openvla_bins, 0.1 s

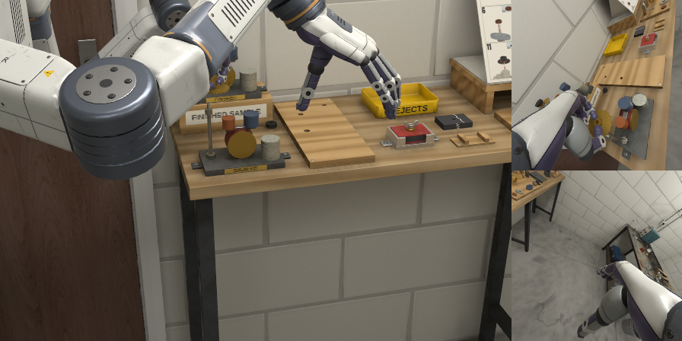R 123 -91 1075, 2 89 46, 100 3 -9, 96, tips 15 -12 123, 21 106 124, 4 106 125, -13 107 122, -28 104 102. L -85 -168 1615, 2 89 46, -51 41 -75, 4, tips 18 -33 107, 18 -59 108, 7 -45 65, -10 -42 57, -22 -41 52. Base. Camera 757, -2 -89 -46

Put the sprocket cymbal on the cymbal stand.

128 128 128 128 128 128 255 128 128 128 128 128 128 128 128 128 128 128 128 128 128 128 127 132 130 128 129 128 0 128 128 128 128 128 128 128 128 128 128 128 128 128 128 128 128 128 128
